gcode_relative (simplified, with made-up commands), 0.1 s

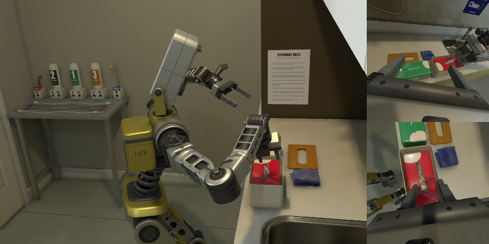R 385 -215 168, 35 39 -85, 90 -38 20, 51. L 383 87 293, 62 -66 -42, -73 -68 0, 110. Base. Camera -122 -1470 881, 15 91 -38, 98 -19 -8

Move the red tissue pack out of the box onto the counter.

T1 G91 G1 X5.5 Y1.4 Z-10.1 A-0.6 B-2.1 C-0.3 S50.8
